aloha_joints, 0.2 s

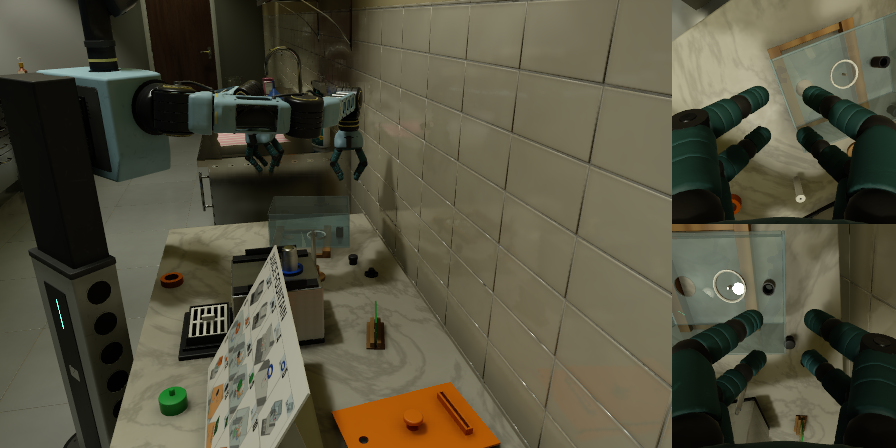R joints 82 40 -81 62 -97 90 -106, 593 -302 988, 0 1 -100, 61 -79 -1, 30, tips 19 -23 131, 19 23 131, -19 23 131, -19 -23 131. L joints 74 -1 -76 83 -122 98 6, 468 -90 1009, 24 -1 -97, 30 -95 8, 24, tips 19 21 130, 19 -19 130, -19 -19 130, -19 19 130. Torso joints 753. Base. Camera -579 -1184 1423, 73 58 -38, 62 -79 -1
[1.295, -0.017, -1.334, 1.453, -2.123, 1.714, 0.113, 0.21, 0.019, 0.021, 0.130, 0.019, -0.019, 0.130, -0.019, -0.019, 0.130, -0.019, 0.019, 0.130, 1.429, 0.694, -1.416, 1.086, -1.693, 1.572, -1.843, 0.26, 0.019, -0.023, 0.131, 0.019, 0.023, 0.131, -0.019, 0.023, 0.131, -0.019, -0.023, 0.131, 0.753, 0.000, 0.000, 0.000]

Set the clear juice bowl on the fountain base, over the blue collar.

[1.261, -0.114, -1.284, 1.273, -2.059, 1.747, 0.253, 0.27, 0.019, 0.023, 0.130, 0.019, -0.023, 0.131, -0.019, -0.023, 0.131, -0.019, 0.023, 0.131, 1.428, 0.681, -1.420, 1.064, -1.698, 1.567, -1.858, 0.26, 0.019, -0.023, 0.132, 0.019, 0.023, 0.132, -0.019, 0.024, 0.131, -0.019, -0.023, 0.131, 0.753, 0.000, 0.000, 0.000]
